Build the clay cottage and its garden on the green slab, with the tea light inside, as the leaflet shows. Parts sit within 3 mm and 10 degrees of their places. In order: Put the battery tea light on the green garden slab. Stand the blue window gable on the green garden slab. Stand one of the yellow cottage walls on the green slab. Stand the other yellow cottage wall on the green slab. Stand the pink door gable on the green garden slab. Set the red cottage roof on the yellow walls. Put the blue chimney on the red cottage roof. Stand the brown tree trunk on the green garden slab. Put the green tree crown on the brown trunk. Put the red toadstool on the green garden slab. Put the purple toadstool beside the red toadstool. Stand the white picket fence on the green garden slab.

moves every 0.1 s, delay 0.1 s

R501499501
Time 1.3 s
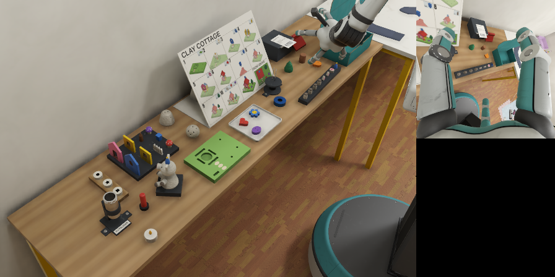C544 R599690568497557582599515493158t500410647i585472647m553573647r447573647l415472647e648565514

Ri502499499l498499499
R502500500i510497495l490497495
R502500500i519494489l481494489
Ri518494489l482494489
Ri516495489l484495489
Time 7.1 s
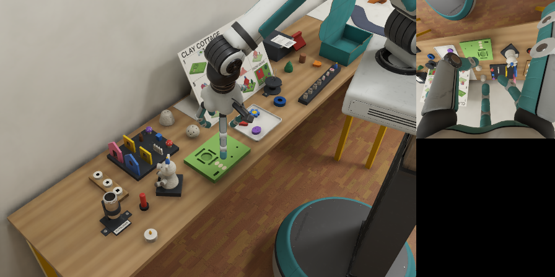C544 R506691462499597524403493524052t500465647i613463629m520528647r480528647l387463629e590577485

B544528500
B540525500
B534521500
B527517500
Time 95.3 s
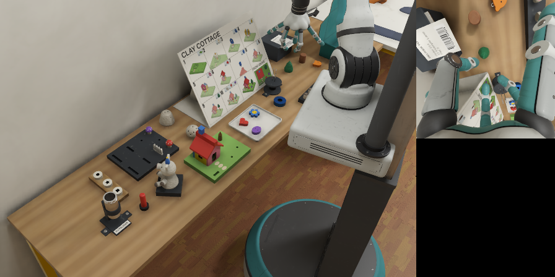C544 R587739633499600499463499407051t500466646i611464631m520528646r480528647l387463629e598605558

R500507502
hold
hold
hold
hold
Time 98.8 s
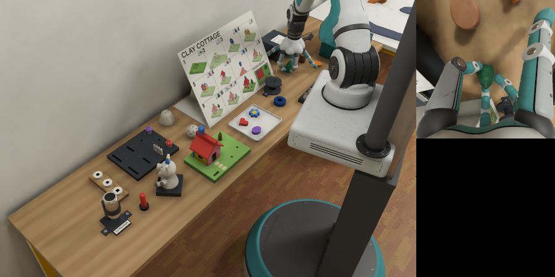C544 R587766633500600500463500407032t500476646i606465636m515520646r486519646l392465633e596621574

R498462495501503499500i497501502l506502505
R495450491500506499500l506502504
R489444484500511500500l506502504
R484444477500517501500i502499499r506492495l507502504
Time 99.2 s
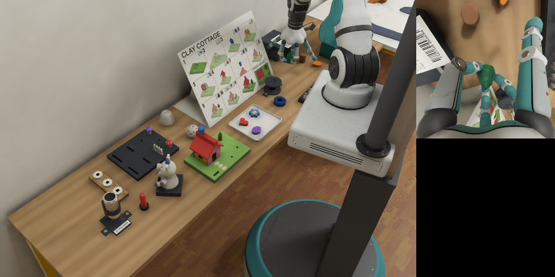C544 R586750631500600500459501409032t500477646i598468641m515520646r486520647l399467638e597611565

R478450467500523501500l507502504
R473459459499529500500l507502504
R469469454499534500500
R466478451499536500500r506493496l504502502
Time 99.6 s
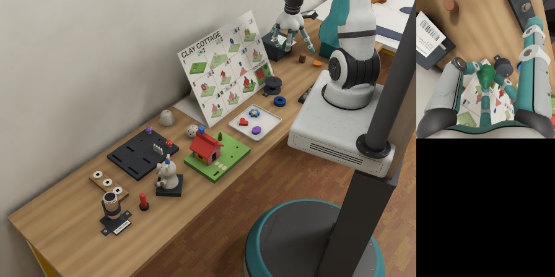C544 R577729618500600501430501428032t500477646i599467641m515520646r486519646l406469643e596597544

R465487451499536501500
R465495452499536501500
R466503453499536501500
R466508453499536501500
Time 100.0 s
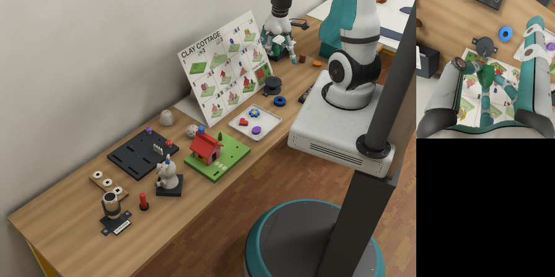C544 R562722596501600501403501476032t500477646i600467640m515520646r486519646l410471645e595591528

R466511454499535501500
R466512455499534501500
R467513455499533501500
R467513455499533501500m496493496l501500500
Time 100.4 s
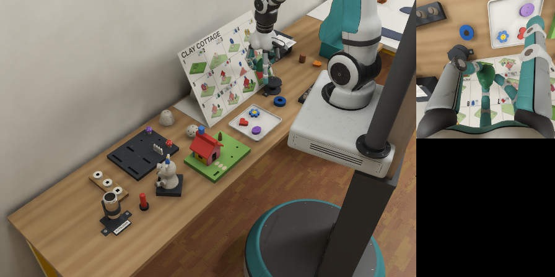C544 R547726575501600501404500529032t500477646i600467640m515520646r486520646l410471645e592590521

R466514454499533501500
R466516453499532501500
R467518452499531501500
R468520450499531501500
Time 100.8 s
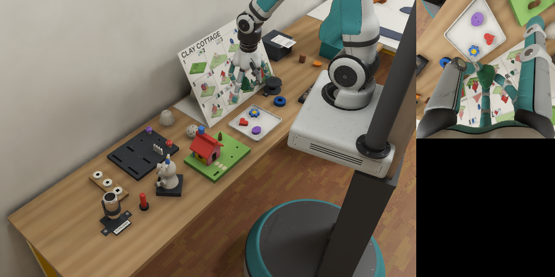C544 R533733555501600501430500572032t500477646i600467640m516520646r486520646l411471645e585591519

R468520449499531501500
R469520451499529501500
R472519455499527501500
R478517464499521501500
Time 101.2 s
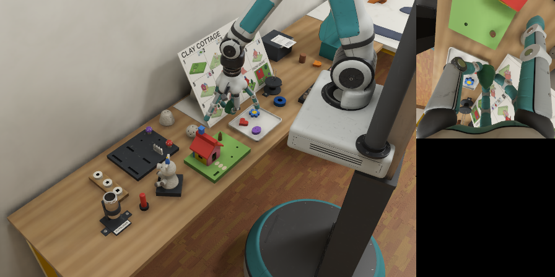C544 R519741533501600501470499595032t500477646i600467640m516520646r487520646l411471645e573594515

R485514474499515501500
R493514486499508501500m494494497r504492496
R498513496
R500508501
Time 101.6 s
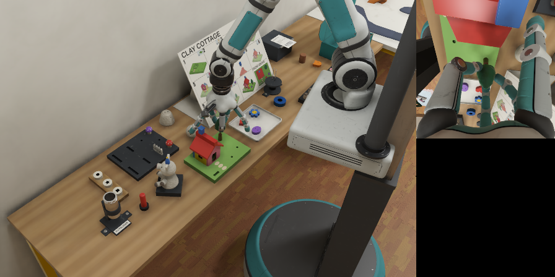C544 R512748520501600500494500600032t500477646i600467640m515520646r486520646l411471645e564598512

R501502501500500500500
hold
hold
hold
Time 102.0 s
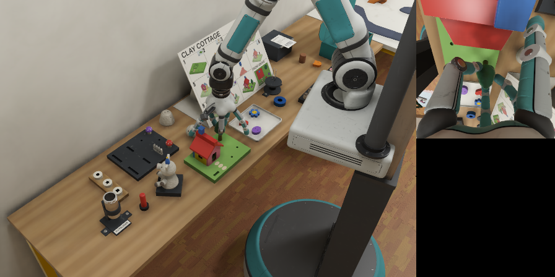C544 R512750520501600500494500600032t500477646i600467640m515520646r486519646l411471645e562599512

hold
R502499501
hold
R502499501
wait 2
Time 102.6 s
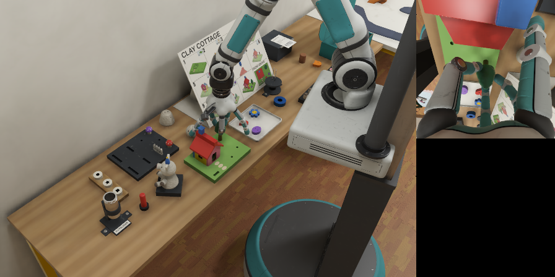C544 R512751521501600500494500600032t500477646i600467640m515520646r486519646l411471645e562599512

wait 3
Rm496493497r506493496
hold
hold
R501500501
R502501501499500500500
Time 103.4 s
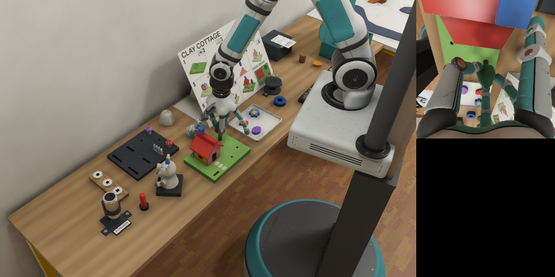C544 R512751521501600500494500600032t500477646i600467640m515520646r486520646l411471645e562599512

R502502500
R502502500
R501502500
R501503501
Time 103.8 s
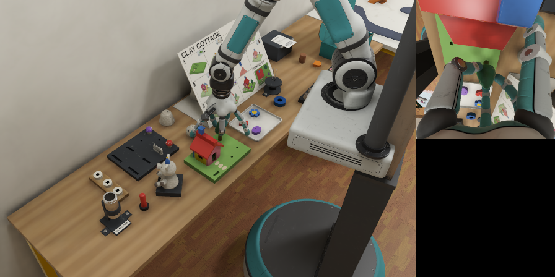C544 R512752521501600499494501600032t500477646i600467640m516520646r486520646l411471645e561600513

R501504501
R501505500
R501505500
R502504501
